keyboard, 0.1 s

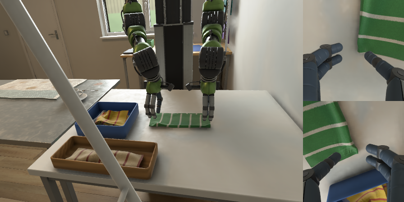R -12 382 708, -4 99 -15, -41 -16 -90, 45, tips 0 -32 146, 12 30 146, -12 30 147. L 194 385 668, -4 98 -19, 18 19 96, 39, tips 0 29 145, 12 -27 147, -12 -28 147. Base. Camera 451, -3 42 91, 100 7 0

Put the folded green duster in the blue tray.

R> d3 r1 e3 L> d3 r3 w1 k1
